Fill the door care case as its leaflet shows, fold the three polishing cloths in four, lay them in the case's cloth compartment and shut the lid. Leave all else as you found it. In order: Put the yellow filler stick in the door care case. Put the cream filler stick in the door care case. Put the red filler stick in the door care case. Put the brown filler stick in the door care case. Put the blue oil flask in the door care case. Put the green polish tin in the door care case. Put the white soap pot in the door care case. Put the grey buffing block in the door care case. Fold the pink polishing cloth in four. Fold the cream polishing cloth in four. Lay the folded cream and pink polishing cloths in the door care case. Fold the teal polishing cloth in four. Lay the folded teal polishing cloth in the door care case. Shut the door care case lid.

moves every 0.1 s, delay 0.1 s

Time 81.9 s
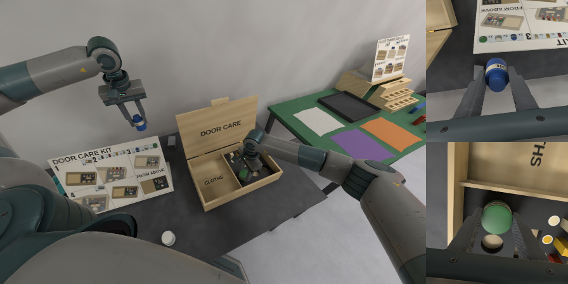C549 R541677349500600499460501592052e606594297 L424604368495599512408500461039e357550314 E522548

R500505499
R500505498
R500505498
R500505498
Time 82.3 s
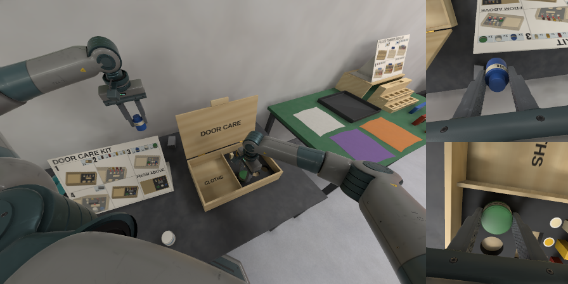C549 R540680349500600499460501592052e605595296 L424604368495599512408500461039e357550314 E522548

R501505499
R501505499
R501504499
R500503499
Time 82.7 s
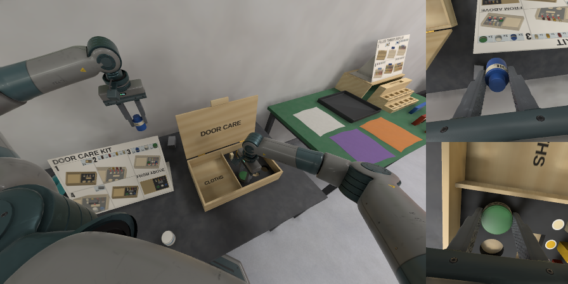C549 R540681349500600500460500592052e605596296 L424604368495599512408500461039e357550314 E522548

R500499499
hold
hold
hold
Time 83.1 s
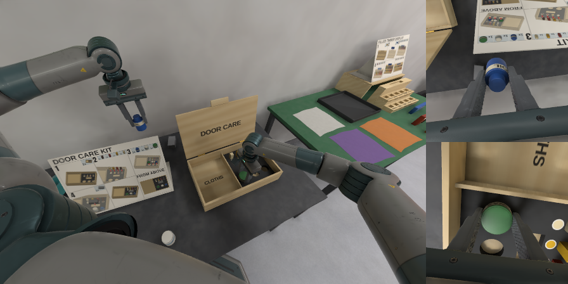C549 R540681349500600500460500592052e605596296 L424604368495599512408500461039e357550315 E522548

hold
hold
R500499499500500500510
hold
hold
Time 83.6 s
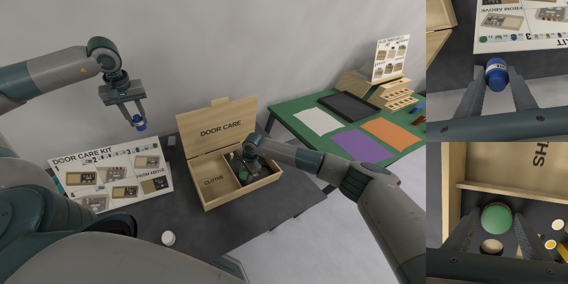C549 R540681349500600500460500592062e605596296 L424604368495599512408500461039e357550315 E522548

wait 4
R501497498
R501494498
R501490499
R501486499
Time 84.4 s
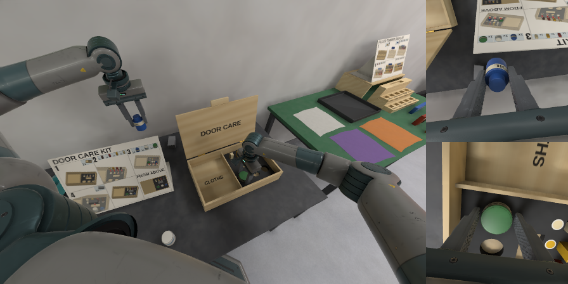C549 R540681349500600499460501592062e605596296 L424604368495599512408500461039e357550314 E522548

R500481499
R500477499
R500475499
R501474498
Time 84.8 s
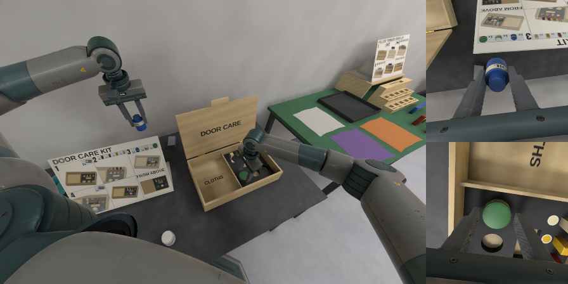C549 R540675349500600499460501592062e606593297 L424604368495599512408500461039e357550314 E522548

R501474498
R500474497
R498475495500500501500
R495479490499500502500
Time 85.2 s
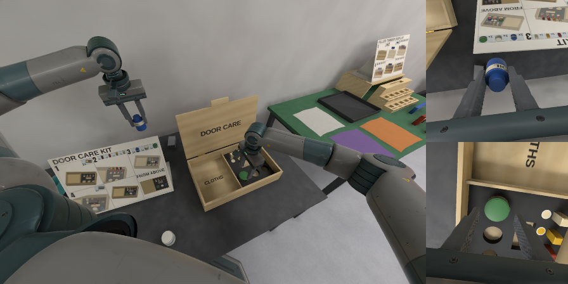C549 R540667348500600500460500592062e608588298 L424604368495599512408500461039e357550314 E522548

R491482485499500503500
R487486479498500505500
R483490473497500506503
R481493469497500507500 L503498498
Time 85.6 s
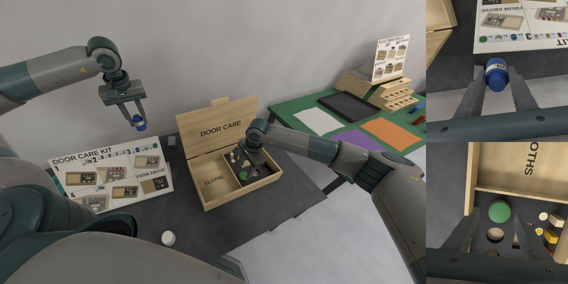C549 R538660344497600499460500592062e610586298 L424604368495599512408500461039e357550314 E522548

R479495467497500507500 L507499497
R478495466497500507500 L518499494
R478496466497500508500 L531500492
R478495466497500508500 L544500489
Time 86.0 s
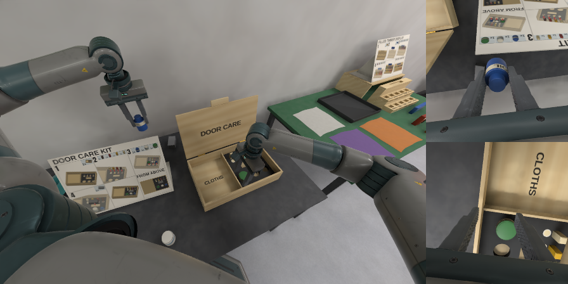C549 R531659334489599495460500592065e612589295 L426604368495599512408500461039e358550316 E522548

R478495466496500508503 L554500487
R478495465496500508500 L559501485
R478495466496500507504 L561502485e542497543
R478495466497500507500 L561504486
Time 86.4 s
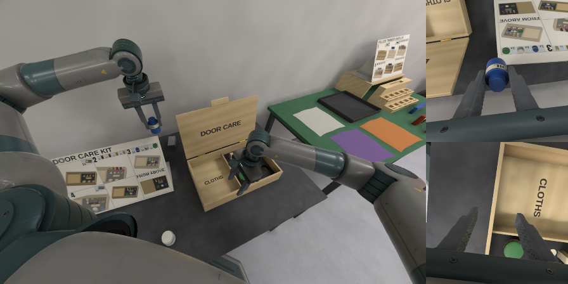C549 R523657323480598492460500592068e613593293 L443605364494599513408500461039e367550328 E522548

R477495466497500507500 L561506488
R476496468497500507500 L560510492
R476497471498500506500 L557514495
R483498480 L540511498
